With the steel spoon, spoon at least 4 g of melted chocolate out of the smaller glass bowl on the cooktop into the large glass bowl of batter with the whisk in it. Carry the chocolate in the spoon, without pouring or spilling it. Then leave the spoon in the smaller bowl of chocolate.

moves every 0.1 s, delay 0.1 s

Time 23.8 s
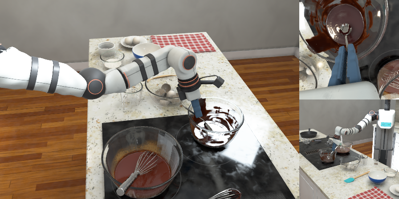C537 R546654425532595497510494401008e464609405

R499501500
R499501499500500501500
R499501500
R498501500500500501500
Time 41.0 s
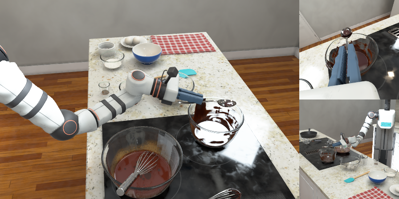C537 R547640427597522486488492401008e444634391

hold
hold
hold
hold
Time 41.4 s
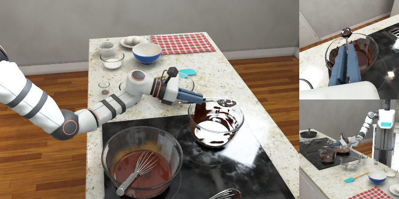C537 R547640427597522486488492401008e444634391

R488498494500504500500
R475496488500508499500
R465494484500512499500
R458493480500516499500
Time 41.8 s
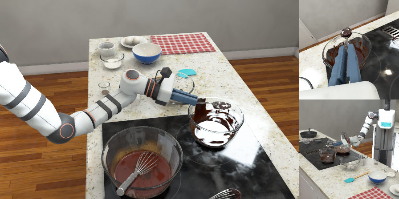C537 R540639423595522479480492402008e441636390

R454494477499518499500
R453494476499519499500
R453493475500520500500
R453494474500520500500
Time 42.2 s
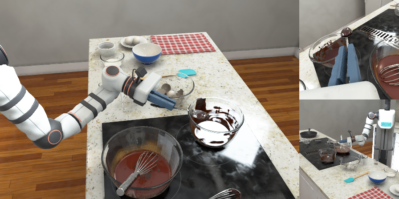C537 R521636413587521455456492411008e432641389

R454494473500520499500
R456494473502519499500
R465498478511515496500
R477503485520511492500
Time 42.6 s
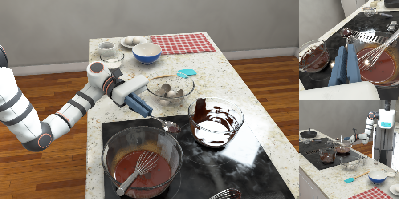C537 R504634403574522436435494424008e424643389

R488507491525508490500
R495509495528505489500
R499509497529505489500
R499509498528506489500
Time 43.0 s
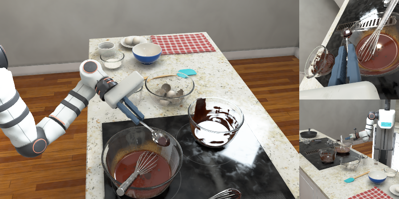C537 R498638397570538440428535439008e422644384

R499510498527507489500
R499510498527508490500
R500510498525509491500
R500509498522509492500
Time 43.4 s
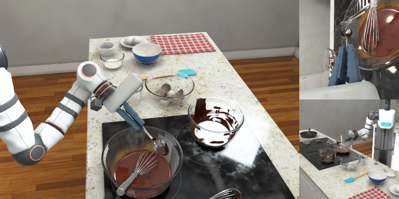C537 R498642396570551451431566470008e423643376

R500506499517508493500
R500504500512506495500
R499502501506503498500
R499500501
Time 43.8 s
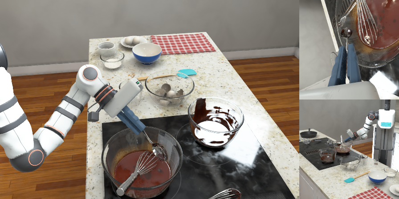C537 R498645395570556456435576494008e425641370

hold
hold
hold
hold
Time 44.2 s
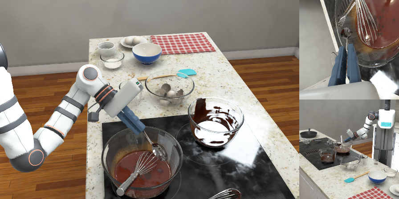C537 R498645395570557456435576495008e425641370

hold
hold
hold
hold
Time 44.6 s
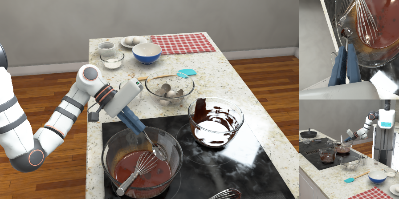C537 R498645395570557456435576494008e425641370

hold
R499500502
hold
hold
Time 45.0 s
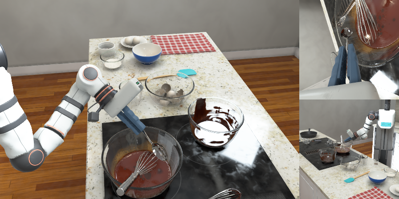C537 R498645396570557456435576494008e425641370

hold
hold
hold
R499499501499500500500
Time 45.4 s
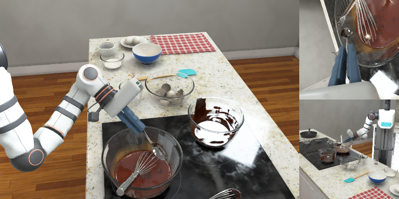C537 R498645396570557456435576494008e425641370

R499497501494497502500
R498494502488494504500
R498492503481492506500
R498490503477491508500
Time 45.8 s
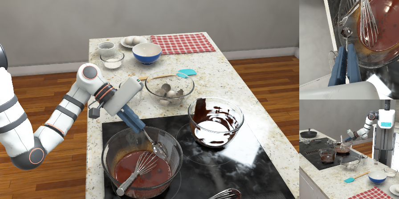C537 R498644396570554453433571480008e424642372

R498489504475492509500
R498489504474492509500
R499490503473493509500
R499490503473495510500
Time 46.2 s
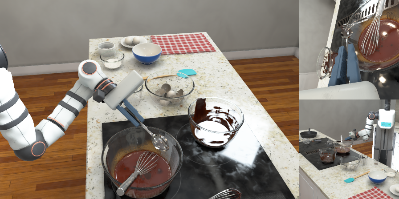C537 R498639397570542443429547447008e422644381

R499490503473496510500
R502490505473496510500
R511492512475493510500
R522495521478488508500
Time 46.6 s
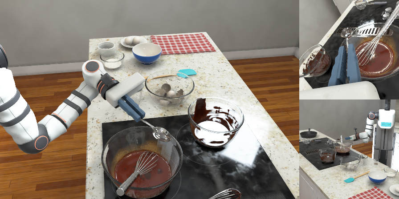C537 R499635400569526433429509430008e422644387

R538500531487481505500
R550505539497476503500
R555506542502473502500
R556506541503473503500
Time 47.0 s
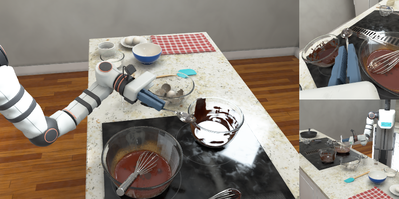C537 R517636414585522451452491413008e428642392

R552509534504476508500
R544513526506481515500
R530516515507489522500
R516516505507496526500
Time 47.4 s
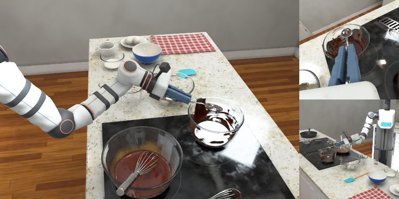C537 R539641428590539480482491402008e440636395

R508514501506498527500
R504511499506499525500
R502508499505500523500
R502507500504500521500
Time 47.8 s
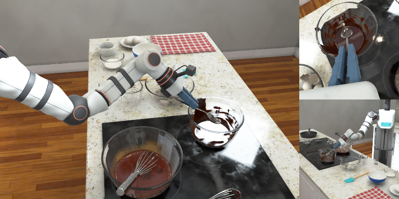C537 R543648428568572486488492401008e451628399

R502508500503500518500
R502508499503500514500
R502507499502501509500
R501506499501500505500
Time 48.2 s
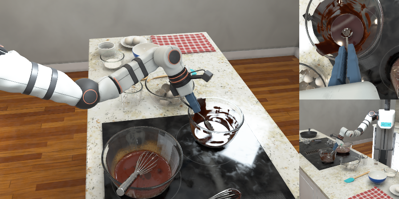C537 R545652428547588489490493401008e459617405

R500505500501500503500
R501504500501500503500
R500504500
R502504499
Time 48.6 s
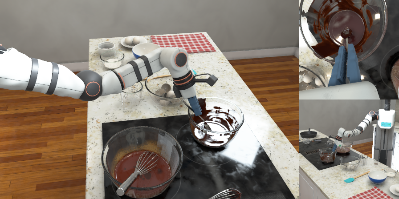C537 R546654428542590490490494401008e461612408

R514508497499500490500
R523510495497500480500
R517506497497500482500
R507499499498499487500
